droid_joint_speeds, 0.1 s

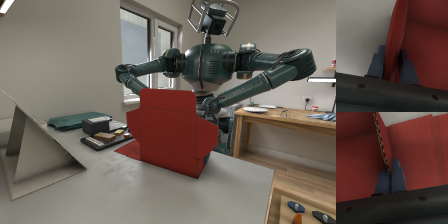R joints 76 32 -110 105 -134 65 -89, 460 -116 826, 38 -1 -93, -4 -100 0, 2. L joints 84 29 -121 107 43 -60 99, 462 105 833, 44 -2 -90, -3 -100 1, 23. Torso joints 439. Base. Camera 988 217 1127, -88 -42 -22, -44 90 2

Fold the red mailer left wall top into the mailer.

[0.01, 0.01, 0.01, 0.03, 0.00, 0.02, 0.01, 1.00, 0.12, 0.02, -0.15, 0.07, -0.03, 0.07, 0.10, 0.86, -0.007, 0.000, 0.000, 0.00]
